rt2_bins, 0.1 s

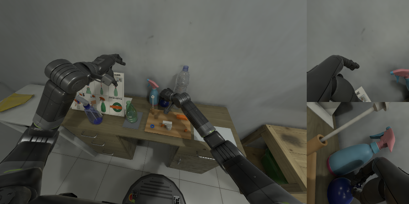R 644 -4 69, 49 -1 -87, 56 77 31, 3, tips 15 37 124, 23 52 126, 6 57 126, -10 43 56, -22 42 51. L 507 225 352, 56 -10 -82, -81 14 -57, 96, tips 15 10 124, 23 -99 126, 7 -104 126, -10 -40 66, -21 -39 59. Base. Head 7 44. Camera 103 11 610, 68 9 -73, 12 -99 -1

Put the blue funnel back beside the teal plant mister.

0 128 127 126 128 128 128 255 128 124 130 128 129 129 128 133 131 128 128 128 128 128 128 128 128 128 128 128 128 0 128 128 128 128 128 128 128 128 128 128 128 128 128 128 128 128 128 128 128 128
